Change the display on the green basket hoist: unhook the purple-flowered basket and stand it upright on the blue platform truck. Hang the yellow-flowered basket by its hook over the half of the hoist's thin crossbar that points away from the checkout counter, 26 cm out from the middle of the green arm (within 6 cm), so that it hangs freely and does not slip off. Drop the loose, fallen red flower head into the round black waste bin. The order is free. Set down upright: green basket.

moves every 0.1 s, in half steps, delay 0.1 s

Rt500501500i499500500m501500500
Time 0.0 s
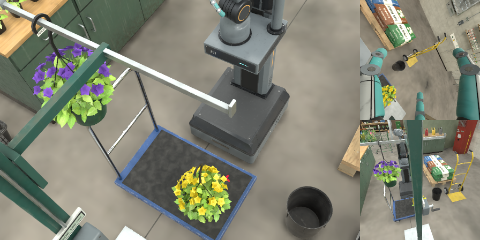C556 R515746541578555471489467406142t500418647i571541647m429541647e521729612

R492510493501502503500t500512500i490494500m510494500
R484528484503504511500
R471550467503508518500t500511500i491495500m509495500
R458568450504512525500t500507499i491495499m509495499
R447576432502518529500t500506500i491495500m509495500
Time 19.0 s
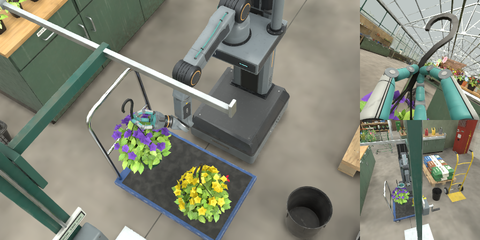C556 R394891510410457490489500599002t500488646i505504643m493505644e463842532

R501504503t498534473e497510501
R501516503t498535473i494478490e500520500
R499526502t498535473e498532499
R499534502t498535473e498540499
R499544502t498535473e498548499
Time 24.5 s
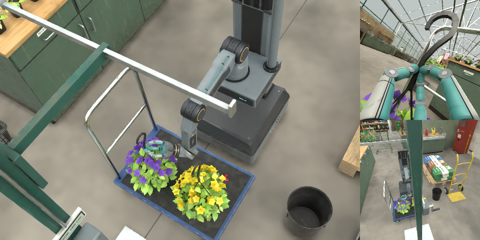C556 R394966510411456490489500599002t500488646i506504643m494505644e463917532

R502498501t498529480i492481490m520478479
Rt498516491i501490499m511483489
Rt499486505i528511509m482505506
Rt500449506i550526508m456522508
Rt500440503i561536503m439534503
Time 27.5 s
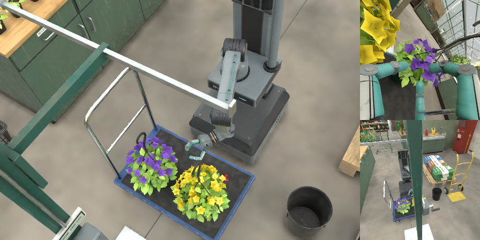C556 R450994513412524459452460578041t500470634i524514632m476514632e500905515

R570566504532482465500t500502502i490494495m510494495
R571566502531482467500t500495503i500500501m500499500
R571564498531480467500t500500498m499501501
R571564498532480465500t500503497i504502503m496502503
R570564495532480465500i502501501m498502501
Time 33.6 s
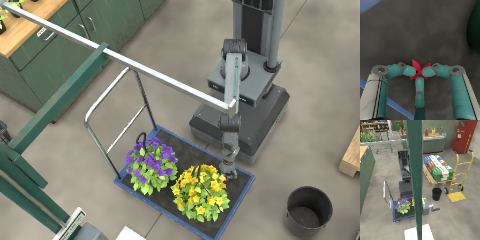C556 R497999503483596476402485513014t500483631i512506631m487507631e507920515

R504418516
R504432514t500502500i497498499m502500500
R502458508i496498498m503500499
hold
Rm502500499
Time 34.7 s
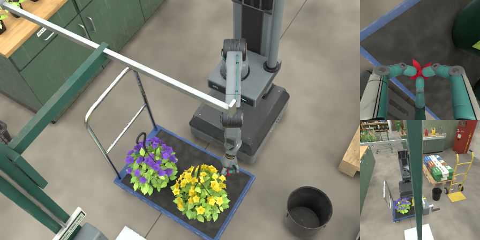C556 R503999503482595476402485513014t500483632i512507632m488507631e513906513

R601472439493496500500
R607470435493496500500t500502499m503500499
R611470437492494498500
R614468437489494498500
R614466440490494497500i495497497
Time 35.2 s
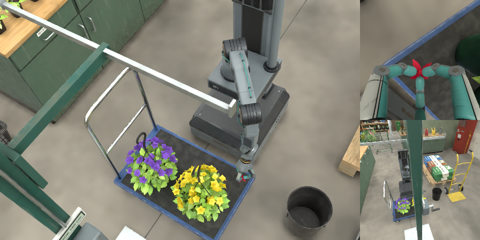C556 R525999489483594470402486510013t500483632i512507632m488507632e535901513

R614466440489496496500
R614466440489496496500
R614466440486496496500
R615464442486494496500
R614464444485494494500
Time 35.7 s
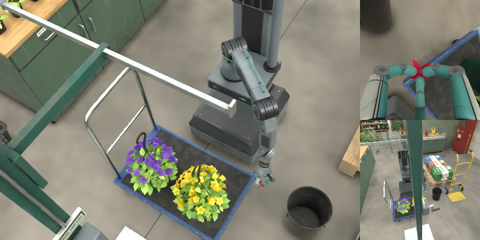C556 R549999476486591462401488508013t500484632i512507632m488507632e552898518

R616462445485494494500
R616462445485494494500
R616462445483494493500
R615462447483494493500
R616462448483492493500
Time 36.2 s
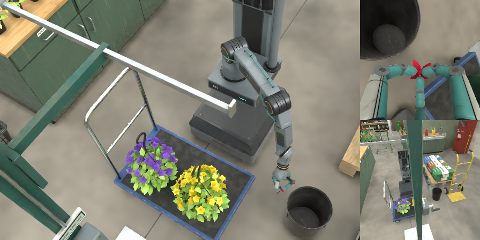C556 R574999464492587451400494505013t500484632i512507632m488507632e565898523

R616462448482492492500
R616466448481492493500
R614470448481494493500
R607490449481494493500
R590514449482496494500
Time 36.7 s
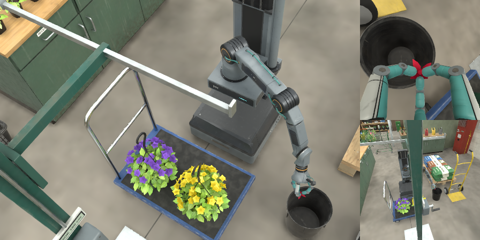C556 R599999453498580440400499501013t500484632i512507632m488507632e574904529

R560548457488496497500
R532570465
R509572477
R500562484
R499538490i496497497m502501500
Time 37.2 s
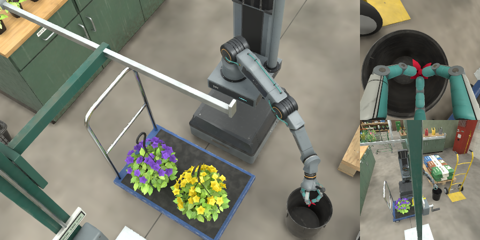C556 R607999446500577436400499499013t500484632i512507632m488507632e574928533

hold
hold
hold
hold
hold
Rt500499501i498498499m499502501
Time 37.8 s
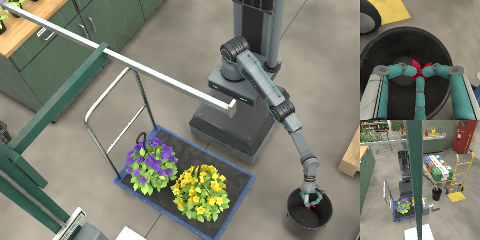C556 R607999445500577436400500499013t500484632i512507632m488507632e573933534

Rt500489508i511505510m487509511
Rt500464518i534519519m466520518
Rt500446515i551530516m448529514
Rt500447506i550530505m452526504
Rt500467498
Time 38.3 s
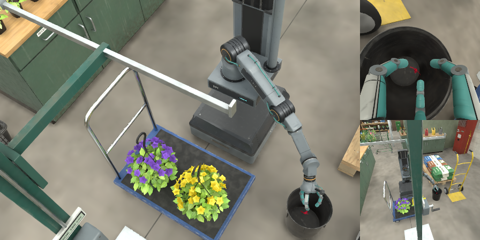C556 R607999445500577436400500499098t500442650i548527651m450529651e573933534

Rt500484497
hold
Rt500497499
hold
hold
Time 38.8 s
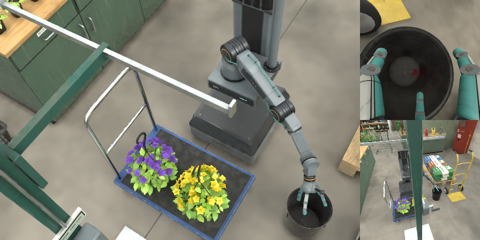C556 R607999445500577436400500499142t500418647i571541647m429541647e573933534

Rt500501500
R496486502t500513500i490494500m510494500
R494464510i489494500
R489434519t500511500i490494500m510494500
R484408528500502500500t500507499i491495499m509495499
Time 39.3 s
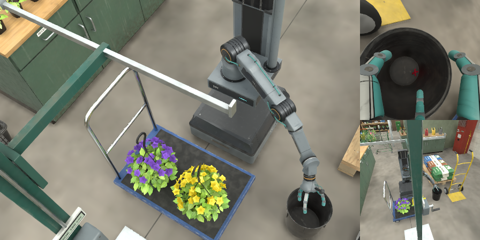C556 R606999446501577436400500499124t500430647i561535647m439535647e574924532

R474398533495506504500t500506500i490495500m510495500
R462402533488514512500t500505500i490494500m510495500
R448416530481520517500t500506500i490494500m510494500
R435432524476526521500t500507500i490494500m510494500
R422442522472530523500t500508500i490494500m510494500
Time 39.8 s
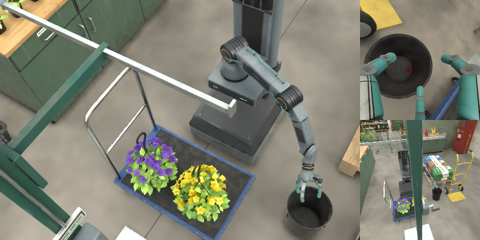C556 R597999452489570430401493508097t500439647i547527647m453527647e578900531

R414448524469532526500t500508500i490494500m510494500
R407452524467530525500t500508500i490494500m510494500
R398452524467530525500t500509500i490494500m510494500
R393452525467530525500t500509500i489494500m511494500
R385452526467530525500t500511500i491495500m509495500
